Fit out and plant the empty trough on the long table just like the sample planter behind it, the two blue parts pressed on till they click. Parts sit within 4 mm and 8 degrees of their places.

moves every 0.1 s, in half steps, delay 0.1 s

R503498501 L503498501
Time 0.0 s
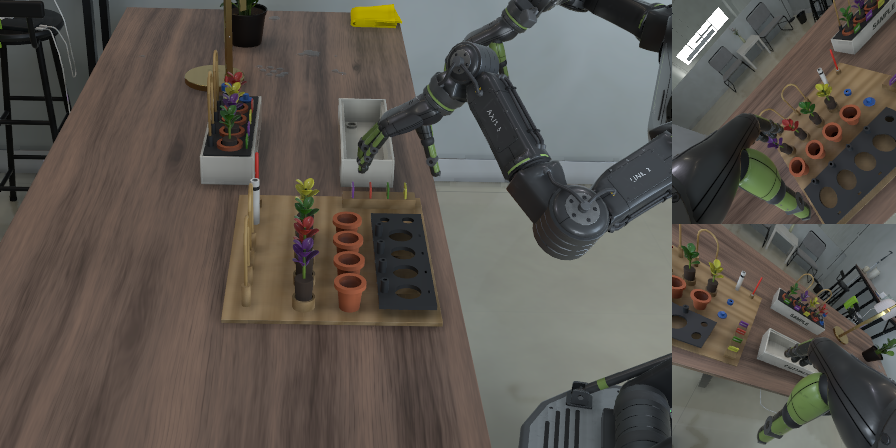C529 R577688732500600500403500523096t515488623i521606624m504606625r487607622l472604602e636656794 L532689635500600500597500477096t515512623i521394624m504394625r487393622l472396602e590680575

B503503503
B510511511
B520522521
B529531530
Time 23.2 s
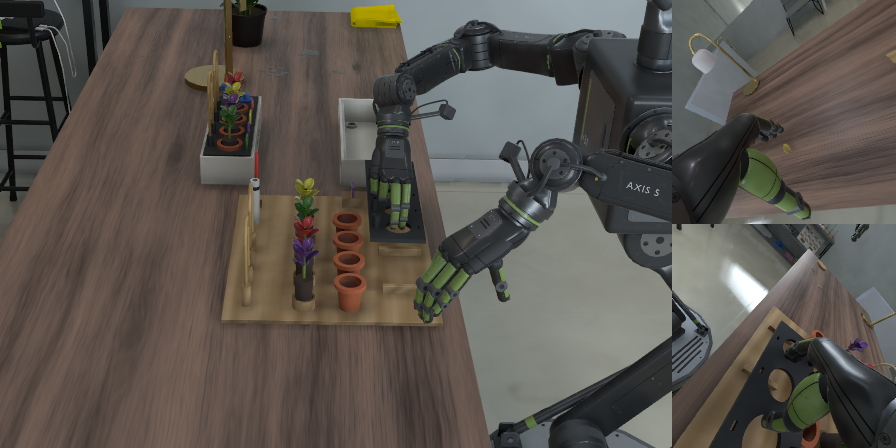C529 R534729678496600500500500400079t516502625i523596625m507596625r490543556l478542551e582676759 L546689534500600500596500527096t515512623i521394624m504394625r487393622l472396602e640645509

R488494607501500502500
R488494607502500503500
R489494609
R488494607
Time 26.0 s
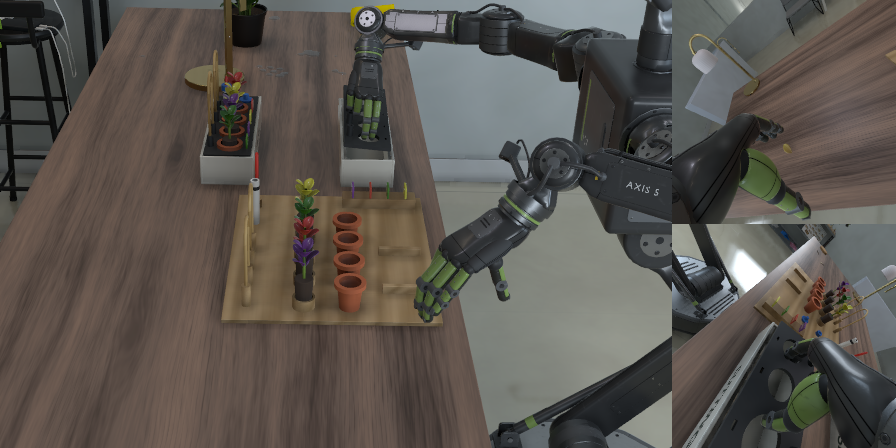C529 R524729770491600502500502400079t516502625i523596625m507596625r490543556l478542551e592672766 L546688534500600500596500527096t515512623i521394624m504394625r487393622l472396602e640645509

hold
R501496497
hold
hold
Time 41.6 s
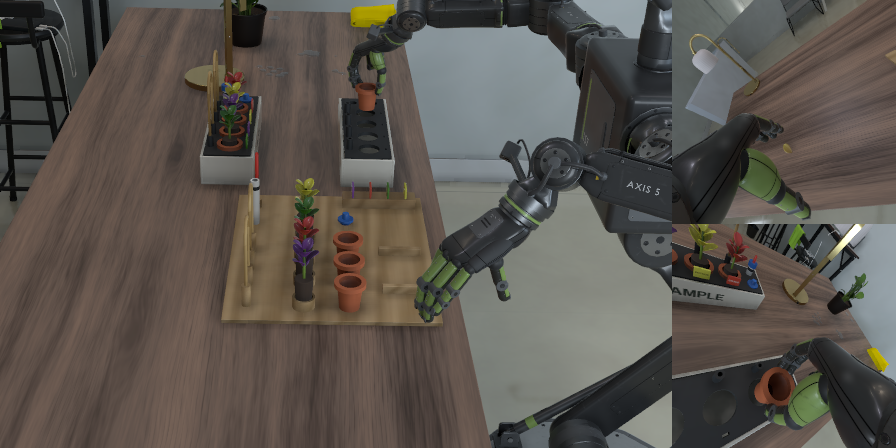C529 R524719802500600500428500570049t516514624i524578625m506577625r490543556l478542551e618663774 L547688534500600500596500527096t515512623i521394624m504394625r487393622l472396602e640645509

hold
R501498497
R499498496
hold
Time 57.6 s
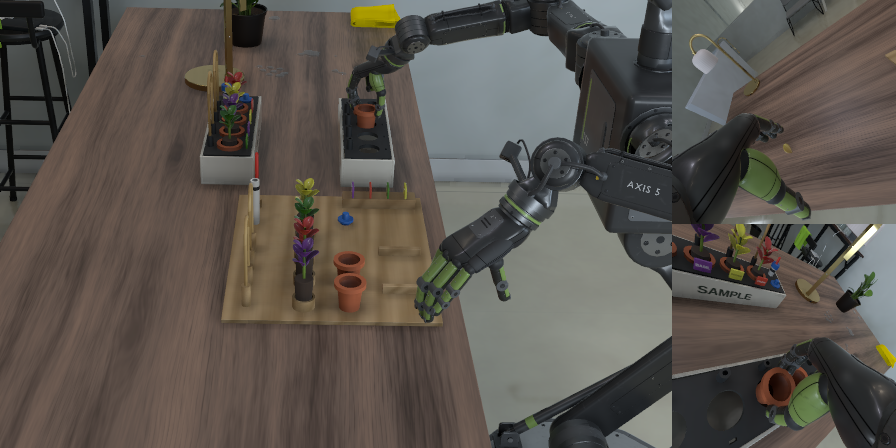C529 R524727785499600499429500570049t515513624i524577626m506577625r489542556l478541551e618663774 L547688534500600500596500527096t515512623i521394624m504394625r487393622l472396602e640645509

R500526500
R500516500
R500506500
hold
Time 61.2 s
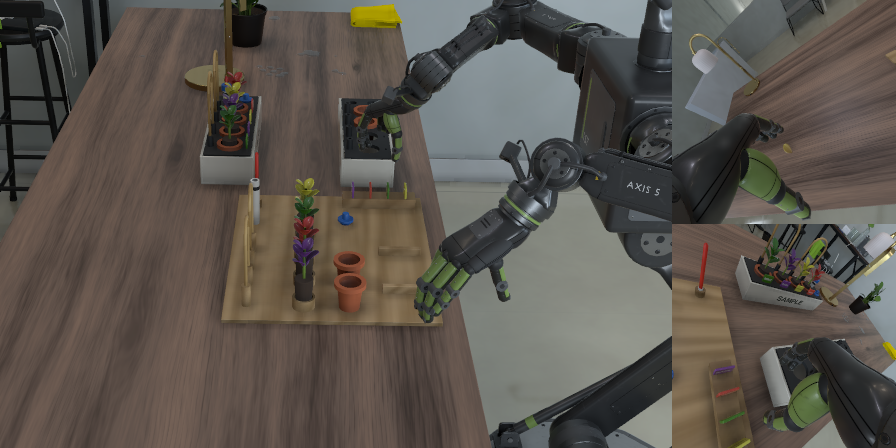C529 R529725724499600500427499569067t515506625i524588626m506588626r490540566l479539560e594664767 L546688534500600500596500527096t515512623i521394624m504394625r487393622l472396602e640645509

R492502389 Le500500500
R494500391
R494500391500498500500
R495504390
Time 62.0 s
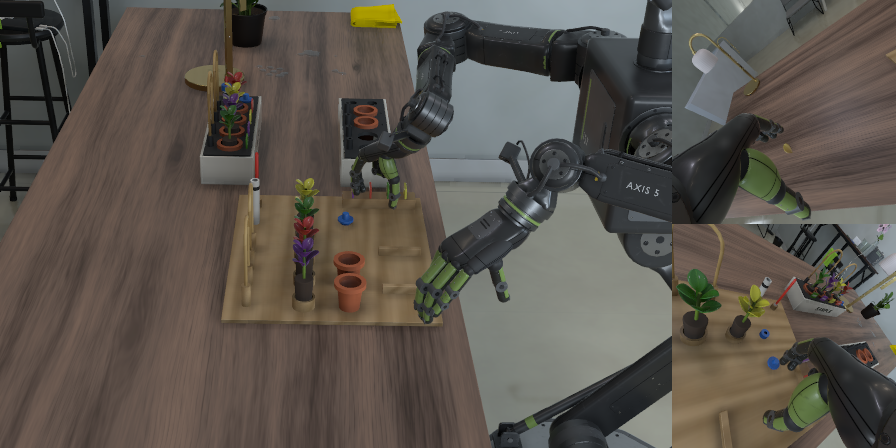C529 R525727679500600500427500568067t515506625i524588626m506588626r490540566l479539560e561667738 L546689534500600500596500527096t515512623i521394624m504394625r487393622l472396602e640645509

R477500395e455472391
R468500399e467486394
R463502399498498501500e478504399
R463502407e486512408
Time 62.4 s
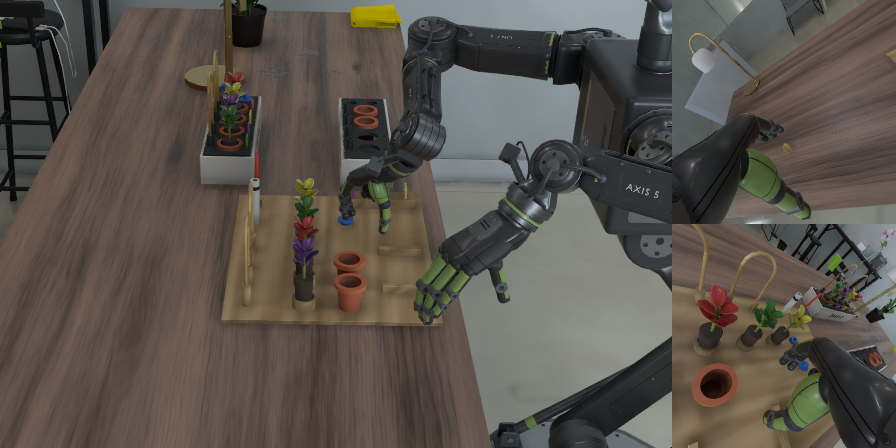C529 R519727656500600501426500567067t515506625i524588626m506588626r490540566l479539560e550663715 L546689534500600500596500527096t515512623i521394624m504394625r487393622l472396602e640645509

R469506419e492512414
R478512447e498512443
R489516473e500514468
R497510492e500504486
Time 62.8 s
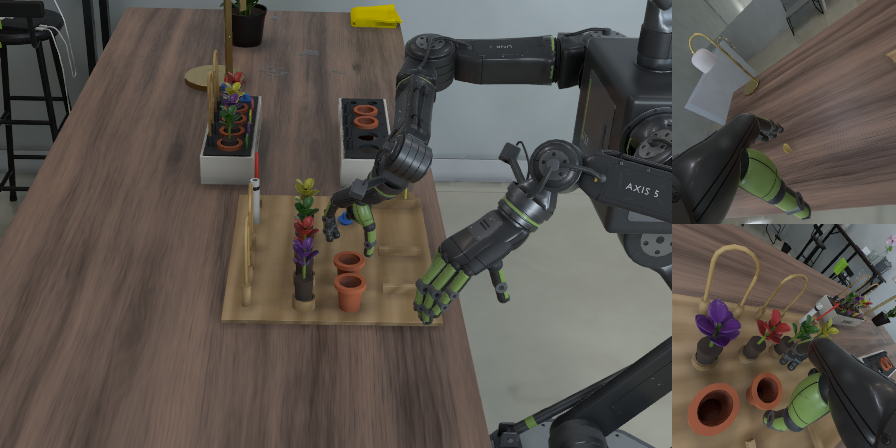C529 R512729640500600501426500567067t515506625i524588626m506588626r490540566l479539560e548665698 L546689534500600500596500527096t515512623i521394624m504394625r487393622l472396602e640644509

Re501504497
hold
hold
hold
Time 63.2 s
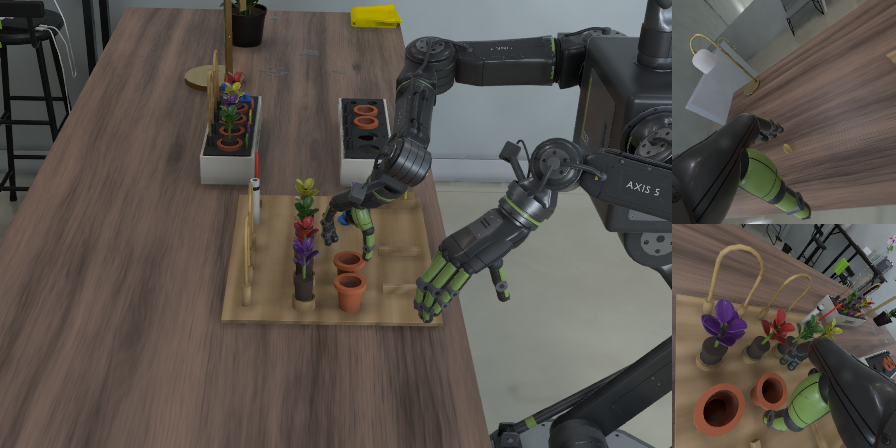C529 R512731640500600500425500567067t515506625i524588626m506588626r490540566l479539560e548666696 L546689534500600500596500527096t515512623i521394624m504394625r487393622l472396602e640644509

hold
hold
hold
hold
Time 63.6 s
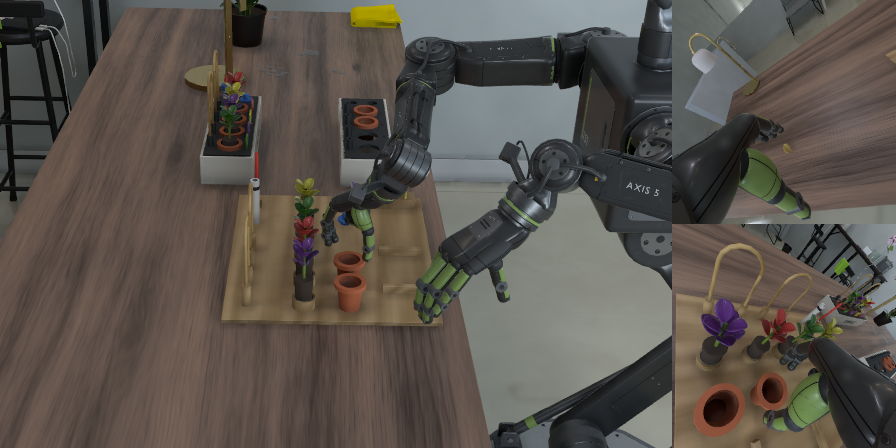C529 R512731640500600500426500567067t515506625i524588626m506588626r490540566l479539560e548666696 L546689534500600500596500527096t515512623i521394624m504394625r487393622l472396602e640644509

R503498505
hold
hold
hold
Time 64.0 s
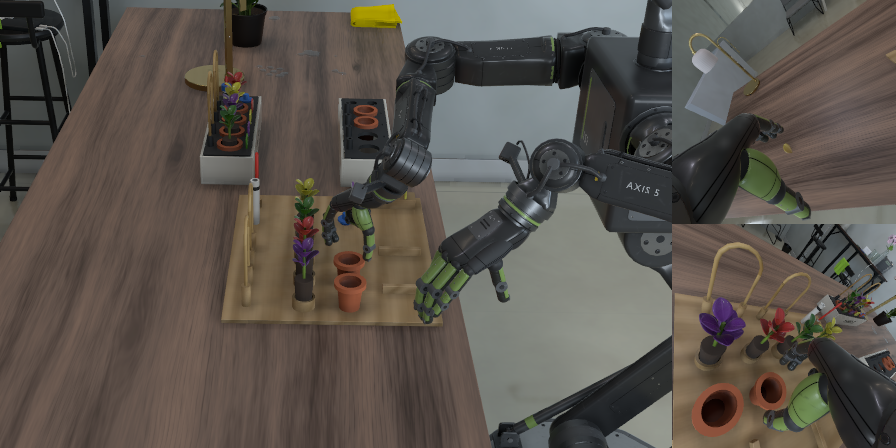C529 R512731640500600500426500567067t515506625i524588626m506588626r490540566l479539560e548666697 L546689534500600500596500527096t515512623i521394624m504394625r487393622l472396602e640644509

R504510502499498498500
R504522502
R502528503
R502526503
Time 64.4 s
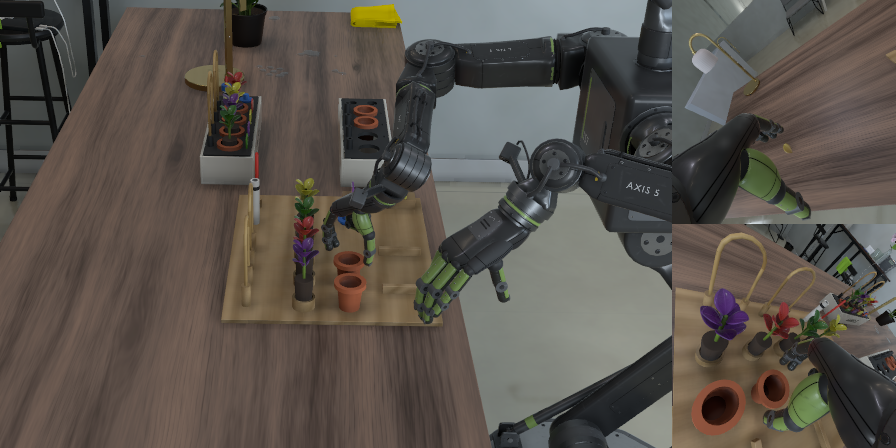C529 R513735640501600500425501566067t515506625i524588626m506588626r490540566l479539560e548669697 L546689534500600500596500527096t515512623i521394624m504394625r487393622l472396602e640644509

R504514502
hold
R501498502
hold
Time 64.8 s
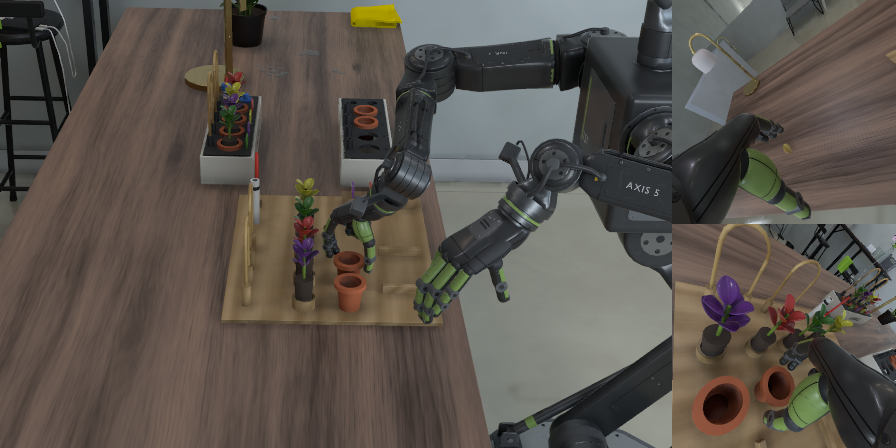C529 R513737640500600500425501566067t515506625i524588626m506588626r490540566l479539560e548670697 L546689534500600500596500527096t515512623i521394624m504394625r487393622l472396602e640644509

hold
hold
Rt500504500i500496500m500495500
hold
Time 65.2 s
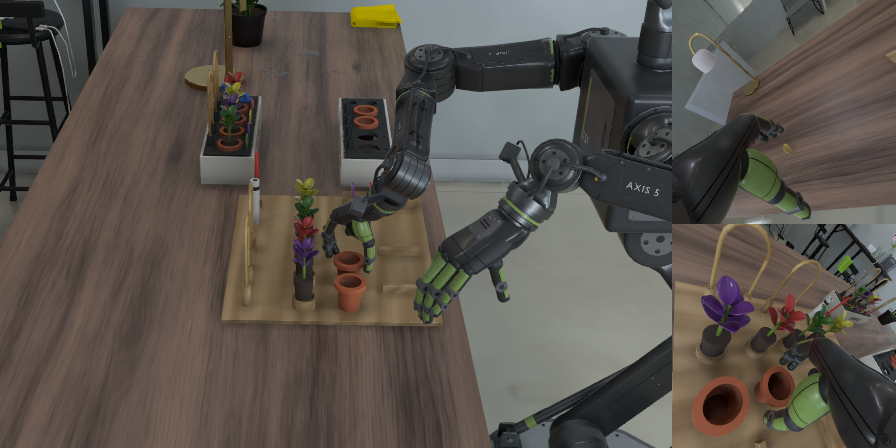C529 R513737640500600500425501566067t515506625i524588626m506588626r490540566l479539560e548670697 L546689534500600500596500527096t515512623i521394624m504394625r487393622l472396602e640644509

Rt500504500i500496500m500495500
Rt500504500i500496500m500495500
Rt500504500i500496500m500495500
Rt500504500i500495500m500494500
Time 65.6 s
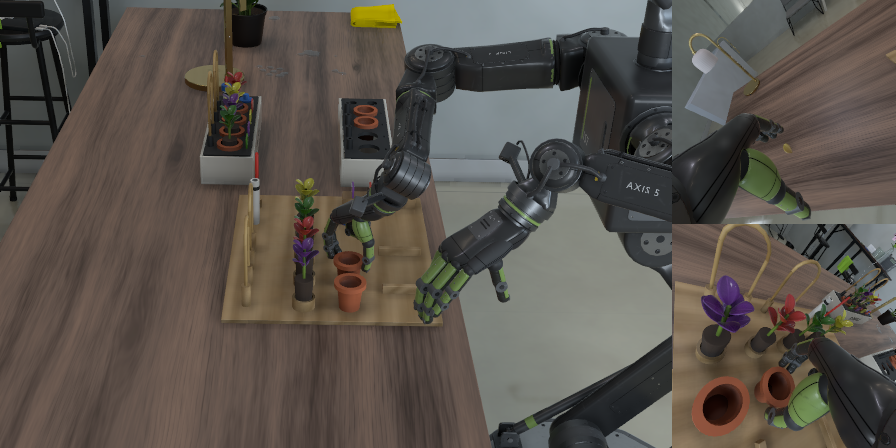C529 R513737640500600500425501566056t515511625i524582626m506581626r490540566l479539560e548670697 L546689534500600500596500527096t515512623i521394624m504394625r487393622l472396602e640644509

Rt500504500i500495500m500494500
Rt500499500i500495500m500499500
Rt500503500i500499500m500498499
Rt500509499i500498499m500496498r500500498l500501498
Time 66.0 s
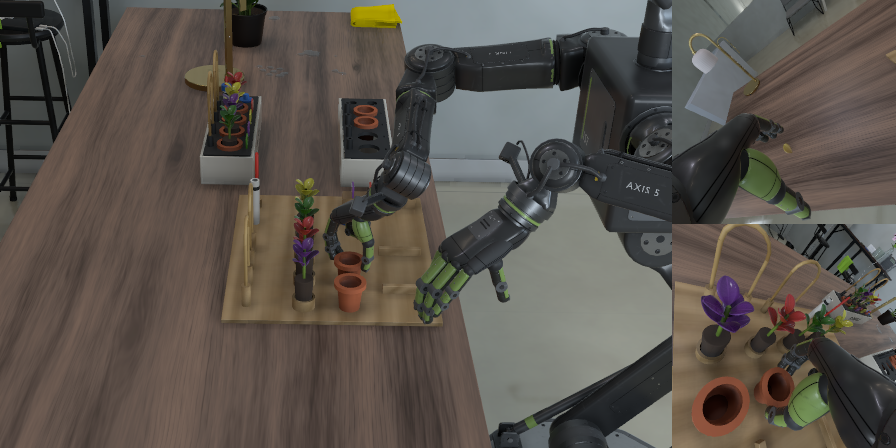C529 R513737640500600500425501566052t515511625i524578626m506577626r490540566l479539560e548670697 L546689534500600500596500527096t515512623i521394624m504394625r487393622l472396602e640644509

Rt501516498i499496499m500494498r500500497l501500497
Rt501516498i499494499m500493498l501500497
Rt501515498i499492499m500492498r500500497l501500497
Rm500491498r500500497
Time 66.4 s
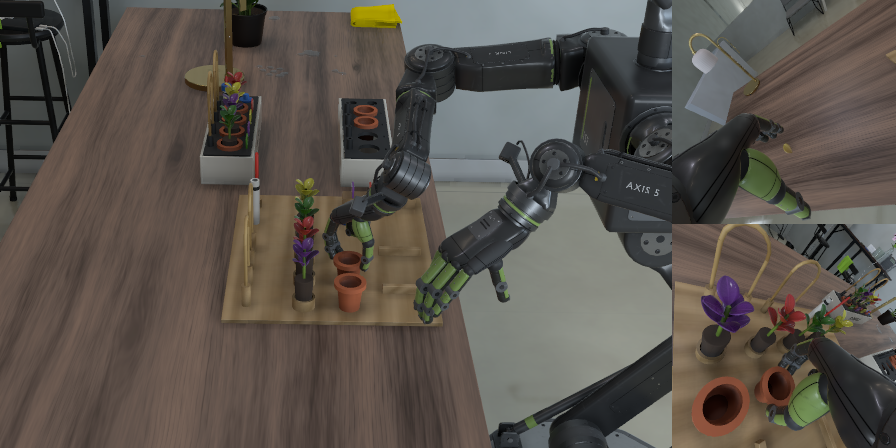C529 R513737640500600500425501566049t515514624i523578625m506577625r490540563l479539556e548670697 L546689534500600500596500527096t515512623i521394624m504394625r487393622l472396602e640644509

Rr500500497l500500498
Rr500500497l500500498
hold
R501494502r500501497l500501498
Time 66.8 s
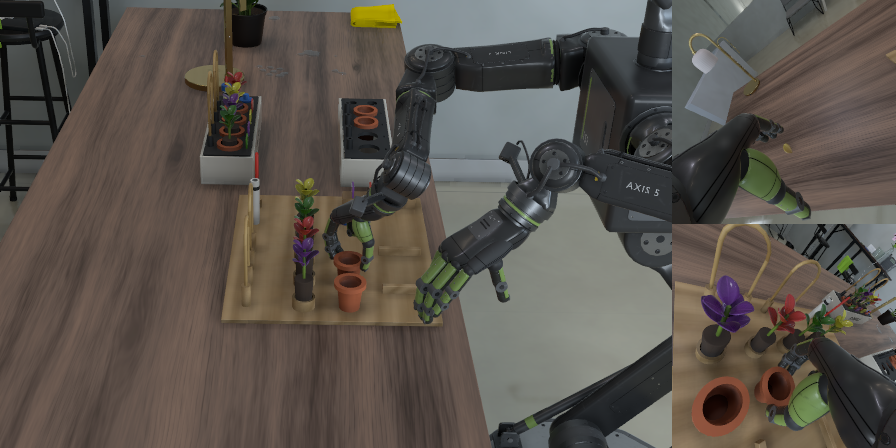C529 R513737640500600500425501566049t515513624i524578625m506576625r490540560l479539554e548670697 L546689534500600500596500527096t515512623i521394624m504394625r487393622l472396602e640644509

R501486502
R511476502
R525470505r500501498l500501499e498482504
R541462521500502500500e498474518
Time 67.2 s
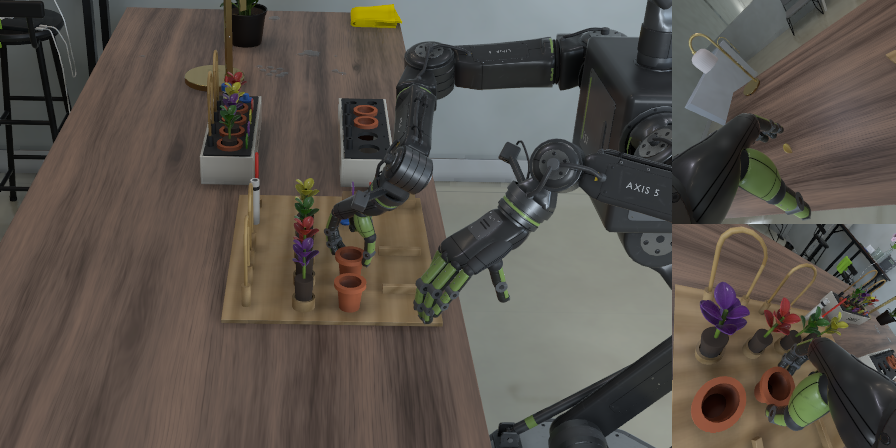C529 R515733640500600500425501566049t515513624i524578625m506576625r490541557l478540552e548667698 L546689534500600500596500527096t515512623i521394624m504394625r487393622l472396602e640644509

R550452546
R547454572r499502499l500501499e506458569 Le500502500
R531466595e512450586
R514478609502502499500e521462599
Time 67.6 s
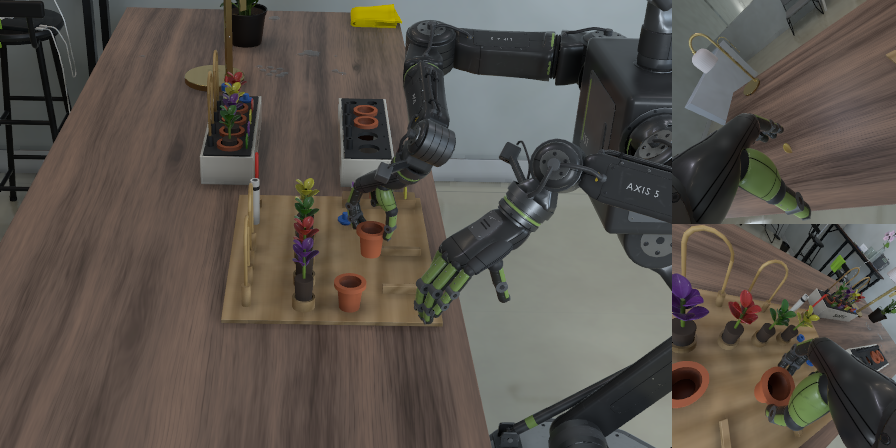C529 R524724654500600500426500567049t515513624i524578625m506576625r490543556l478542551e550659712 L546689534500600500596500527096t515512623i521394624m504394625r487393622l472396602e640645509

R504486613e530478601
R501490613e539484604
R499488612e547488601
R500490614500502500500e556494600
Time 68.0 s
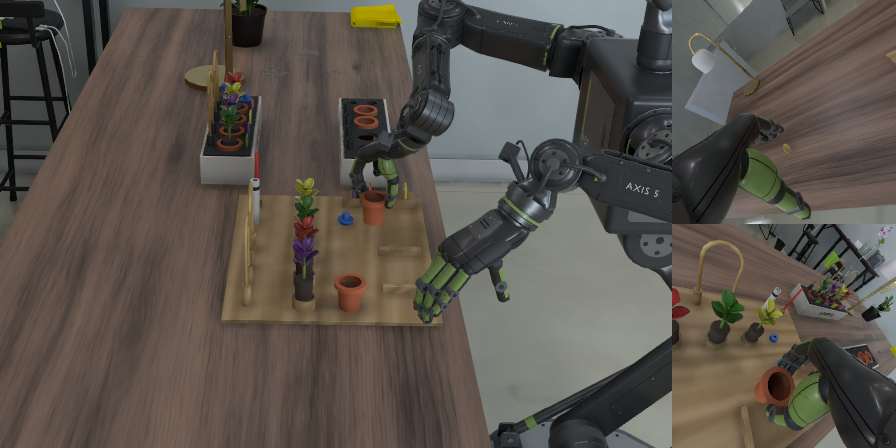C529 R525722676500600500426500567049t515513624i524578625m506576625r490543556l478542551e556655729 L546689534500600500596500527096t515512623i521394624m504394625r487393622l472396602e640645509

R499490612500502500500e562490591
R500492611
R500490611
R500490614500502500500
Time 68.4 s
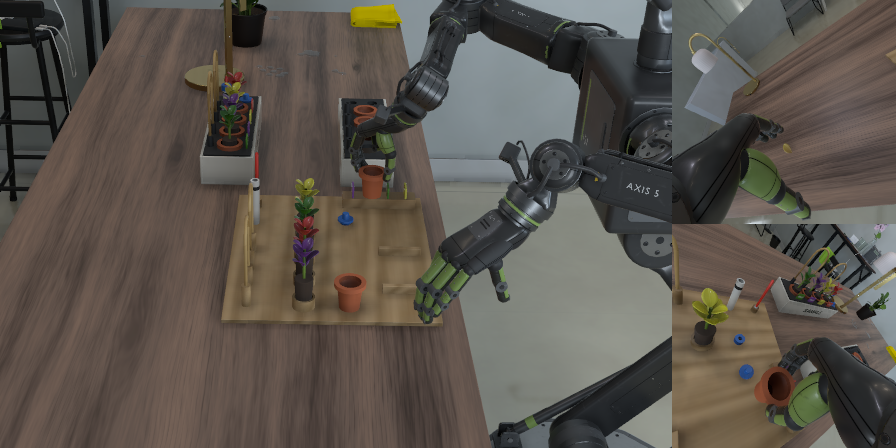C529 R525720700501600500427500568049t515513624i524578625m506576625r490543556l478542551e570654749 L546689534500600500596500527096t515512623i521394624m504394625r487393622l472396602e640645509

R500490614
R499490612
R498490610
R499492612501502502500
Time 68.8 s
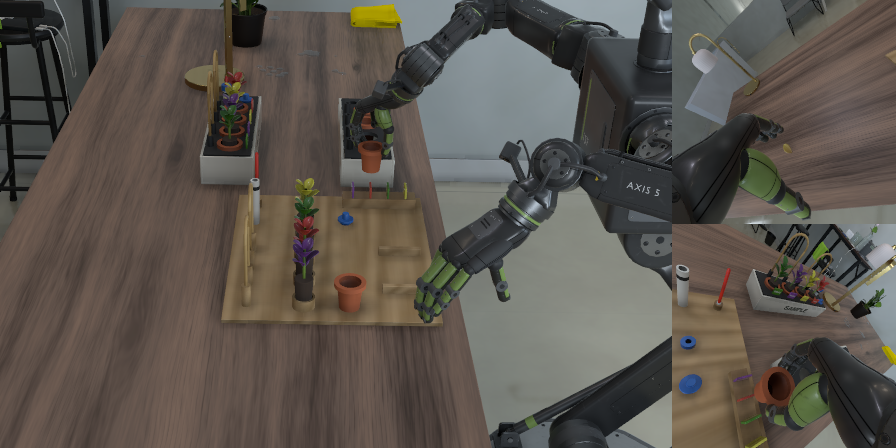C529 R525719724501600500427501568049t515513624i524578625m506576625r490543556l478542551e589656764 L546688534500600500596500527096t515512623i521394624m504394625r487393622l472396602e640645509

R499492612
R499490609
R498490610
R498494608500502500500
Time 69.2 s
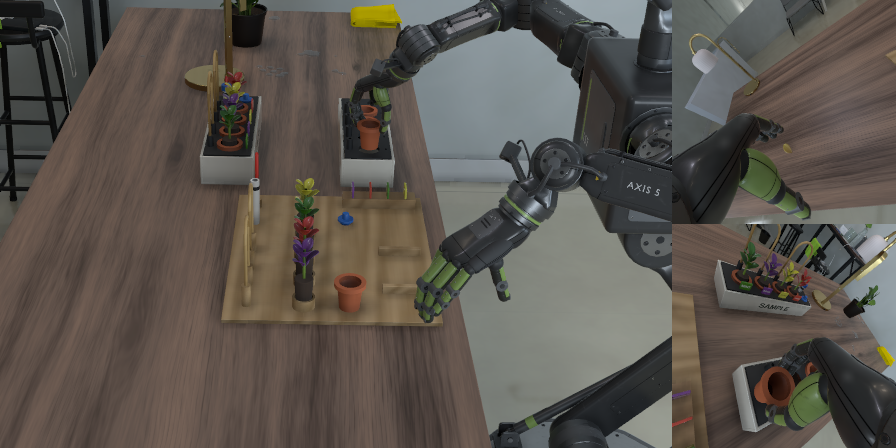C529 R525717748500600500428500569049t515513624i524578625m506576625r490543556l478542551e606659772 L547688534500600500596500527096t515512623i521394624m504394625r487393622l472396602e640645509

R500500599
R500504578
R499508549
R499508523
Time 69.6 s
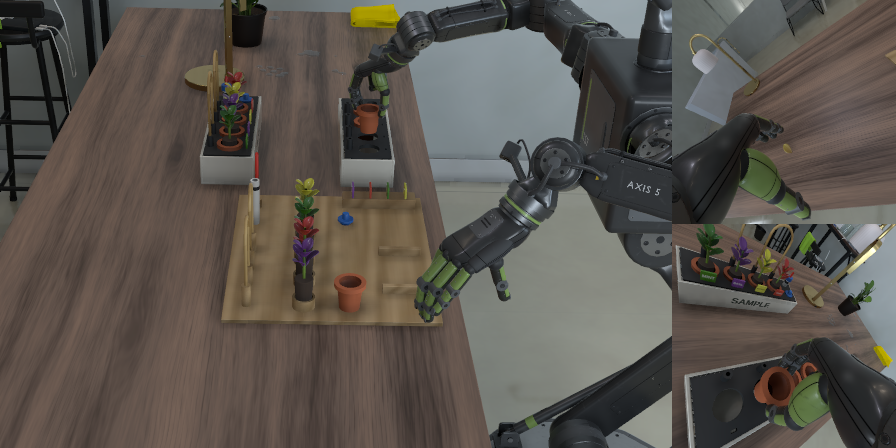C529 R525717767500600500428500570049t515513624i524578625m506576625r490543556l478542551e615661774 L547688534500600500596500527096t515512623i521394624m504394625r487393622l472396602e640645509

R500504507
Rt500515498m500493499
hold
hold
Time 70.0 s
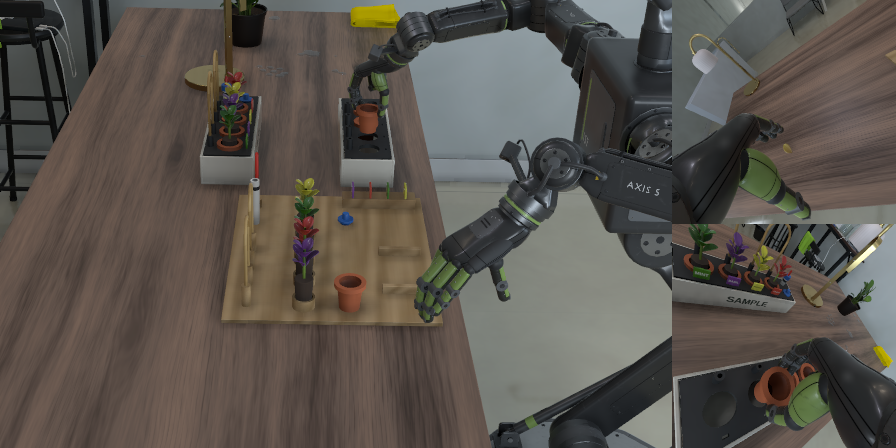C529 R524718769500600500428500570049t515513624i524578625m506576625r490543556l478542551e616661774 L547688534500600500596500527096t515512623i521394624m504394625r487393622l472396602e640645509

hold
hold
hold
R498500497
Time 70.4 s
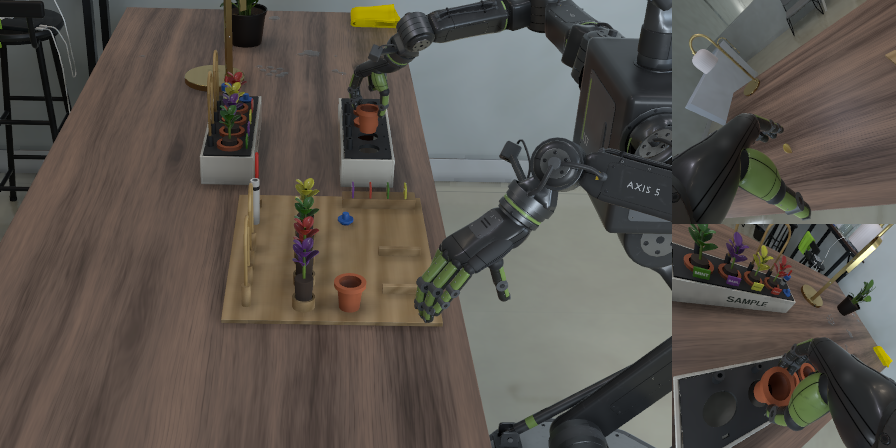C529 R525718769500600500428500570049t515514624i524578625m506577625r490543556l478542551e616661774 L547688534500600500596500527096t515512623i521394624m504394625r487393622l472396602e640645509

hold
hold
hold
R500506500502500499500
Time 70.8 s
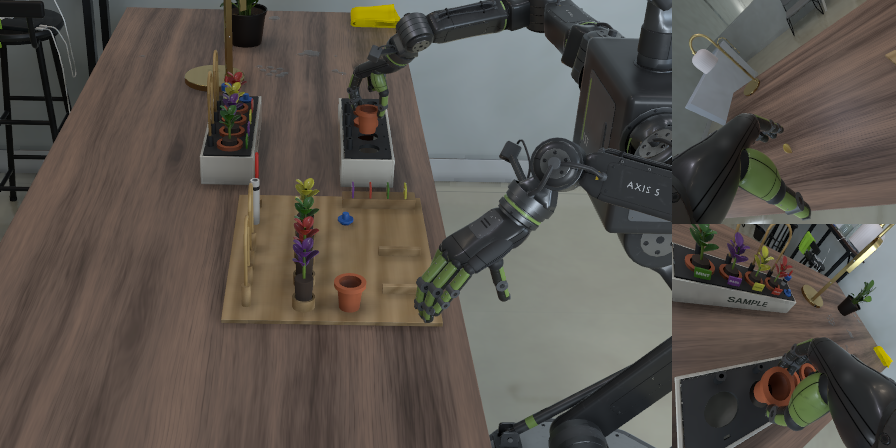C529 R524719769500600500428500570049t515514624i524578625m506577625r490543556l478542551e616661774 L546688534500600500596500527096t515512623i521394624m504394625r487393622l472396602e640645509

R500516500503502498500
R500532500503502498500
R500542500
R500542500
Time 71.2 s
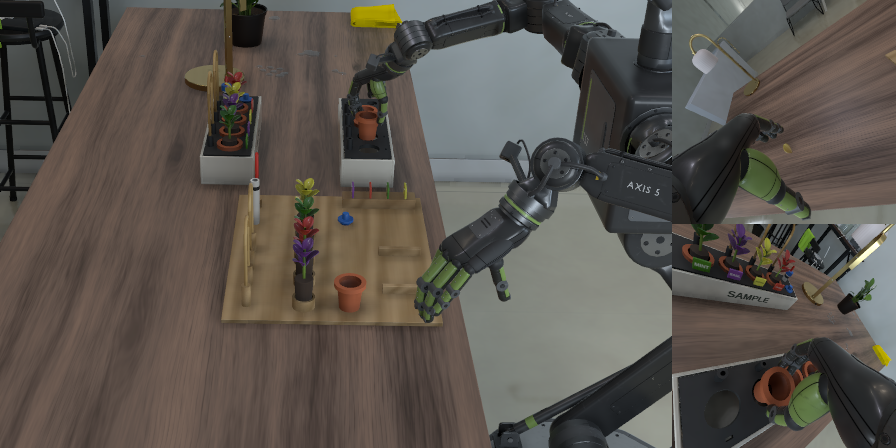C529 R524725769502600502429500570049t515514624i524578625m506577625r490543556l478542551e614662774 L546688534500600500596500527096t515512623i521394624m504394625r487393622l472396602e640645509

R500534500t502515498m500492498
R501526502e496498501
R501518502e496496501
Re498498501
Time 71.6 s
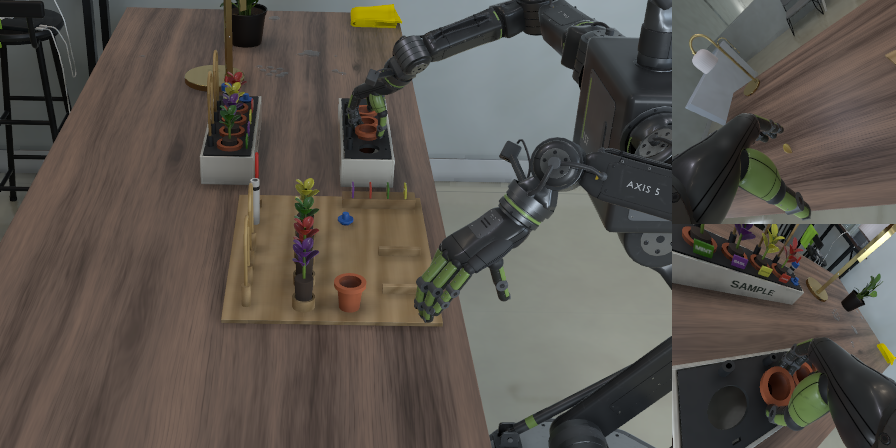C529 R524731769502600502429500570049t515514624i524578625m506576625r490543556l478542551e613662773 L546688534500600500596500527096t515512623i521394624m504394625r487393622l472396602e640645509

hold
hold
hold
Rt501508499i500496499m500496499
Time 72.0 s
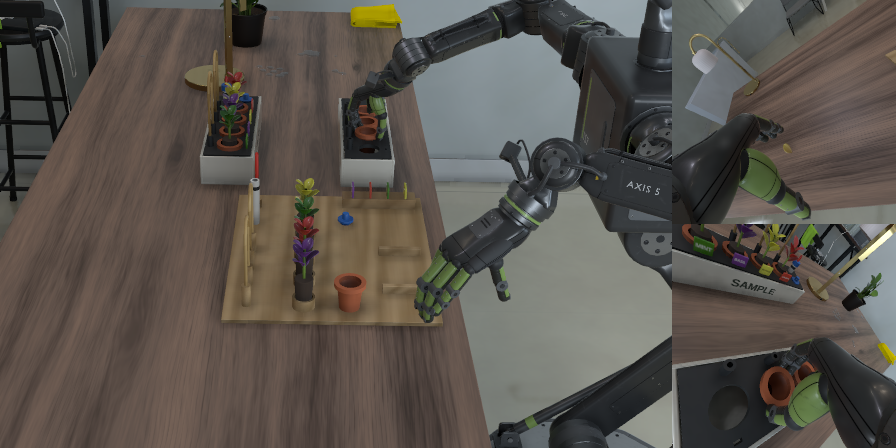C529 R524732769502600502429500570049t515514624i524578625m506576625r490543556l478542551e612662773 L547688534500600500596500527096t515512623i521394624m504394625r487393622l472396602e640644509

Rt499500500i500499500m500499500
Rt500498500i500502500m500502500
R500500500t500496500i500505500m500505500
Rt500494500i500507500m500510500r500499502l500499501
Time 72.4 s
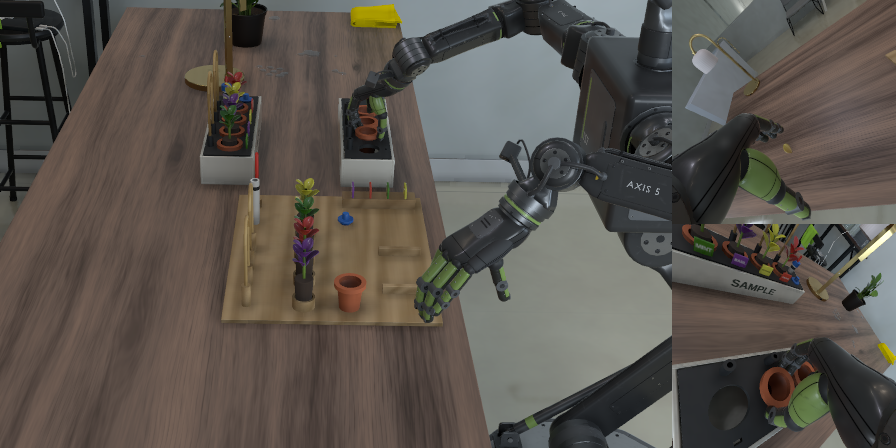C529 R524732769502600502429500570053t515511624i524579625m506578626r490543556l478542551e612662773 L546688534500600500596500527096t515512623i521394624m504394625r487393622l472396602e640644509

Rt500496500m500508500r501497503l501497503
Rt500499500m500504500r500498506l500499504
Rr500499504l501499503
Rl500501504
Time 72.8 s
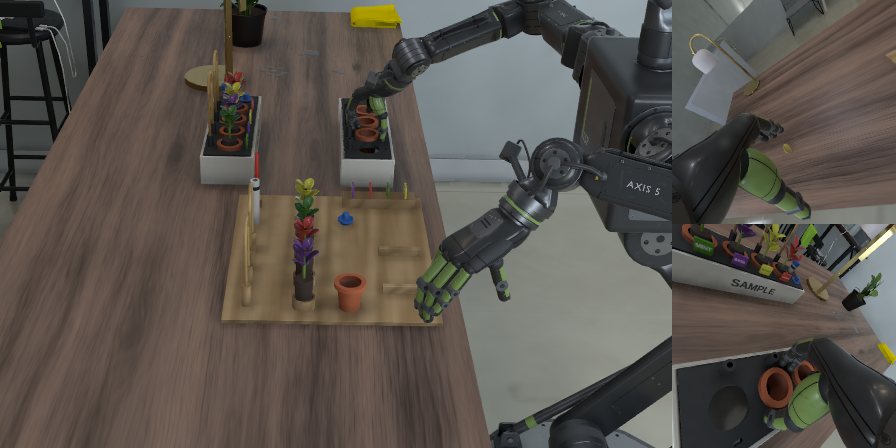C529 R524732769502600502429500570063t515507624i524586625m506586625r490540561l478540555e612662773 L546688534500600500596500527096t515512623i521394624m504394625r487393622l472396602e640644509

Rr500500502l501499504
Rr500500502l501499504
Rr500500502
Rr500500502
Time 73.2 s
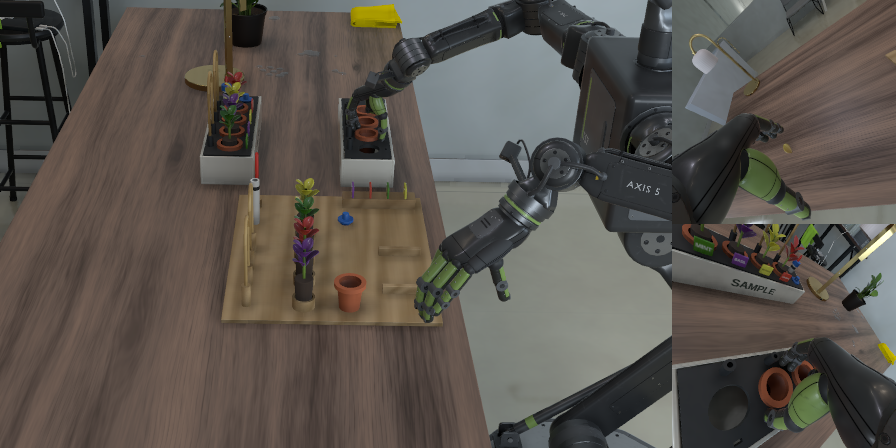C529 R524732769502600502429500570063t515508624i524586625m506586625r490540564l479539559e612662773 L547688534500600500596500527096t515512623i521394624m504394625r487393622l472396602e640644509

R500494500t500498500i500502500m500502500r500500502
R499490498r500500502
R501482497
R502476499
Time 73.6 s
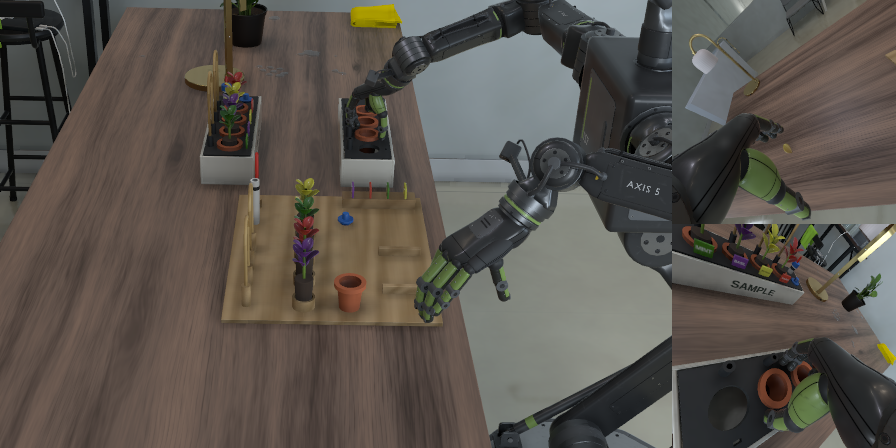C529 R524730769502600502429500570066t515506624i524587625m506588625r490540566l479539559e613662773 L546688534500600500596500527096t515512623i521394624m504394625r487393622l472396602e640644509

R503472491
R508468476
R514474449500498500500
R523488419
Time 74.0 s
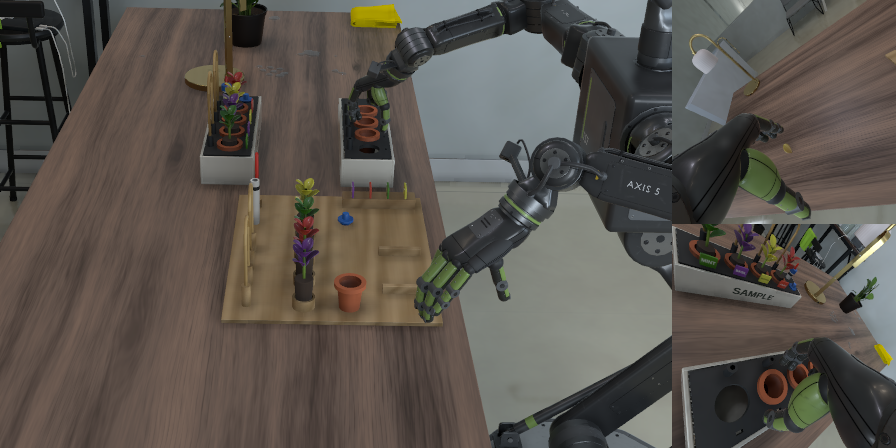C529 R525724765501600502429500570067t515506624i524587625m506588625r490540566l479539559e614661773 L547688534500600500596500527096t515512623i521394624m504394625r487393622l472396602e640644509

R527498397
R527502390e463490491 Le498500501
R521502389500498500500e447486485
R510500390
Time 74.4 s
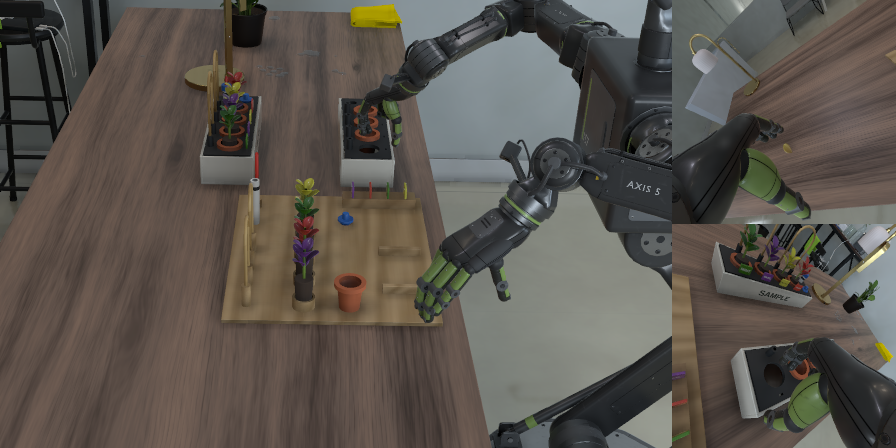C529 R531724743501600502428499570067t515506624i524587625m506588625r490540566l479539559e609661773 L547688534500600500596500527096t515512623i521394624m504394625r487393622l472396602e640644509

R501504388
R494504388
R492502389e401494444
R494502388498498501500e403494433
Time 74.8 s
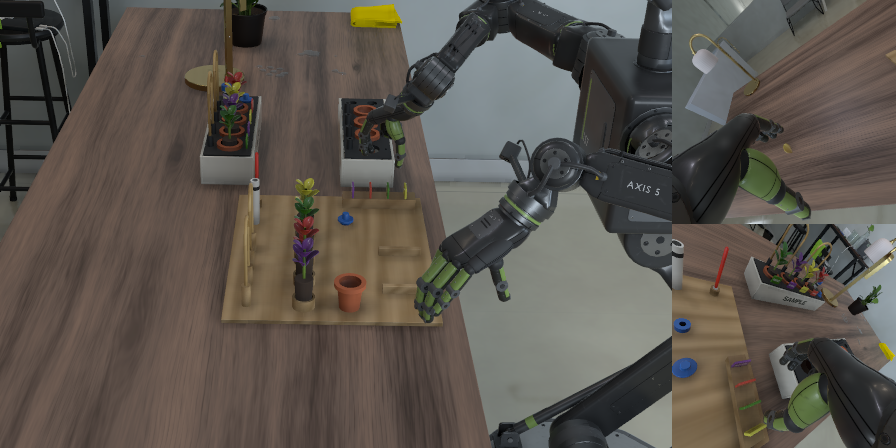C529 R530725719501600502428499569067t515506624i524587625m506588625r490540566l479539559e591659766 L546688534500600500596500527096t515512623i521394624m504394625r487393622l472396602e640645509

R494502388e408498425
R494502388e412502417
R492500389499498498500e419504410
R494500391e429506406
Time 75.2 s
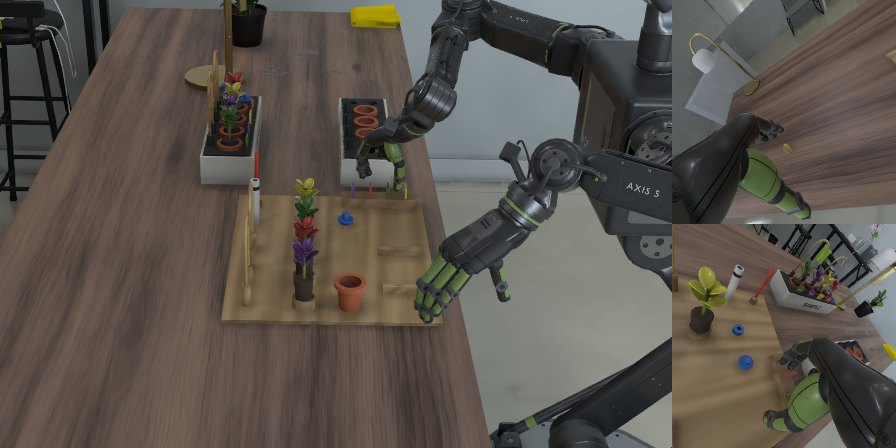C529 R528725691501600502427499568067t515506624i524587625m506588625r490540566l479539559e566658745 L546688534500600500596500527096t515512623i521394624m504394625r487393622l472396602e640645509

R494502391e438508405
R495504390498498501500e446510399
R495502390e455506398
R494500391e464488389 Le502502499
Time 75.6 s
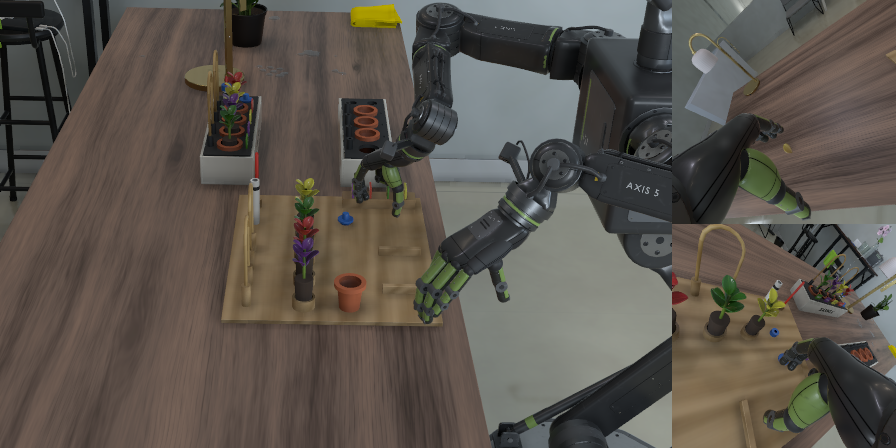C529 R526726670501600502426499568067t515506624i524587625m506588625r490540566l479539559e555660729 L546689534500600500596500527096t515512623i521394624m504394625r487393622l472396602e640645509

R489502391e472486388
R482502391498498501500e482500391
R474500394e490512396
R465500398
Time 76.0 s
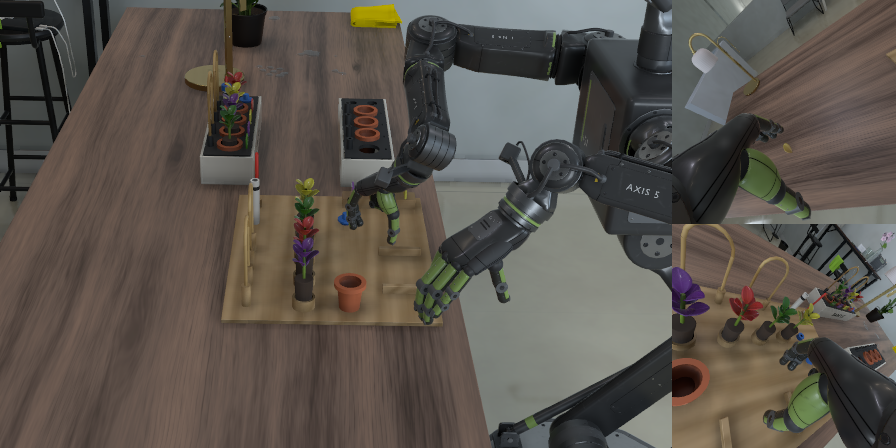C529 R522727643501600501426500567067t515506624i524587625m506588625r490540566l479539559e548660699 L546689534500600500596500527096t515512623i521394624m504394625r487393622l472396602e640645509

R461502403498498501500e505538407
R465506410e511554413
R473510431e514546432
R483514461e512538458
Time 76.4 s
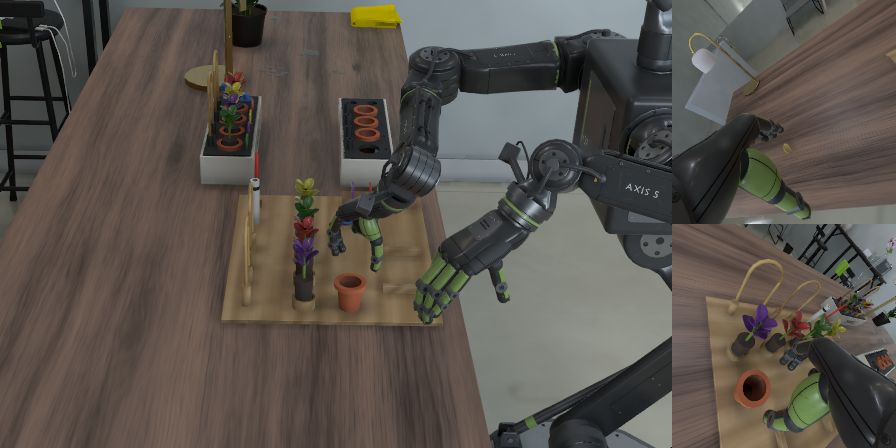C529 R514728625501600501426500567067t515506624i524587625m506588625r490540566l479539559e549666684 L546689534500600500596500527096t515512623i521394624m504394625r487393622l472396602e640645509

R493514486e508532480
R499508498
hold
hold
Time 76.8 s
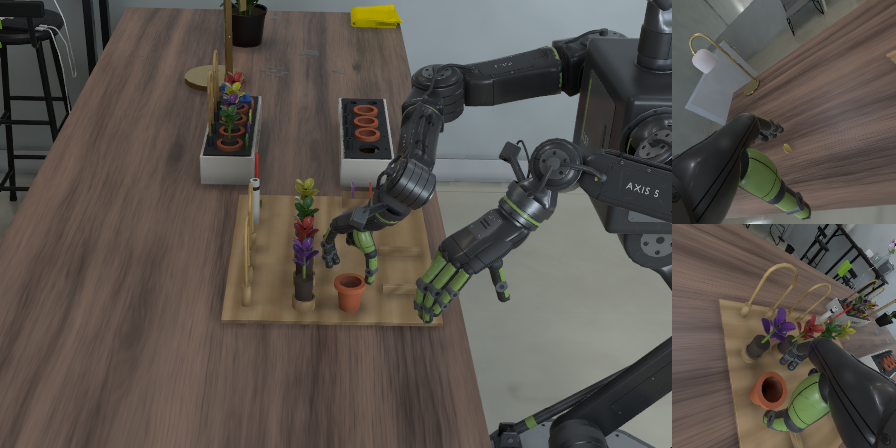C529 R513731621500600501425500567067t515506624i524587625m506588625r490540566l479539559e551672678 L546689534500600500596500527096t515512623i521394624m504394625r487393622l472396602e640645509

hold
hold
hold
hold
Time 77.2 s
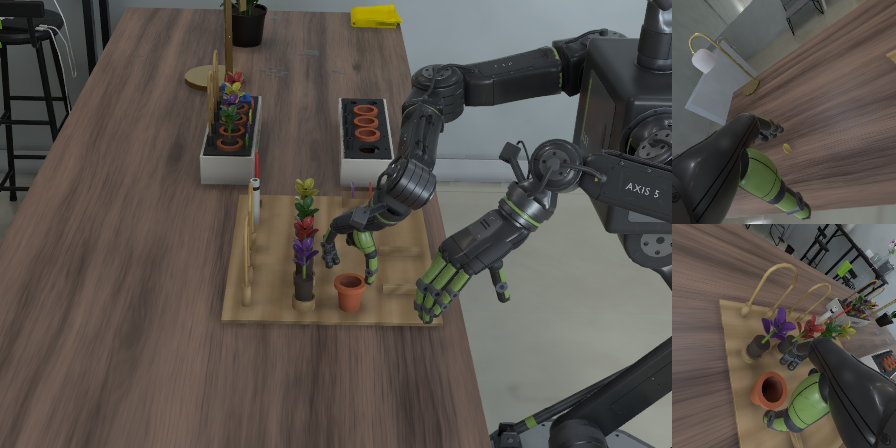C529 R513731621500600501425500567067t515506624i524587625m506588625r490540566l479539559e551672678 L546689534500600500596500527096t515512623i521394624m504394625r487393622l472396602e640645509

hold
R502496503
R503496505
hold
